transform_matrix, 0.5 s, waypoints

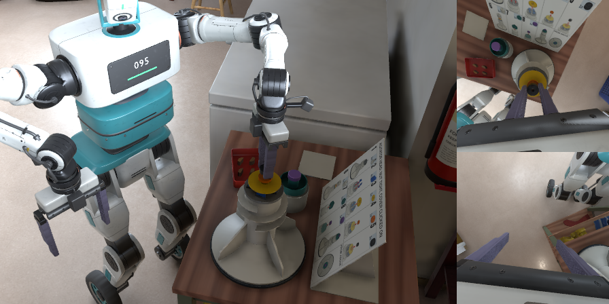R 357 -362 978, 0 0 -100, 0 100 0, 128. L 558 68 1053, 1 0 -100, 87 -49 0, 30. Base. Camera 1111 -635 1881, -53 54 -66, 70 71 2
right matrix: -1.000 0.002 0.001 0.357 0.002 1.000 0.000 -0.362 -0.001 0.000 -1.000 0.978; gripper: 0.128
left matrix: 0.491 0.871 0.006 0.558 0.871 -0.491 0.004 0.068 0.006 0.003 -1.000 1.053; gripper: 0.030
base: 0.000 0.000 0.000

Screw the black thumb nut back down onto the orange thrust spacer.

left matrix: 0.491 0.871 0.006 0.558 0.871 -0.491 0.003 0.068 0.005 0.004 -1.000 1.044; gripper: 0.000
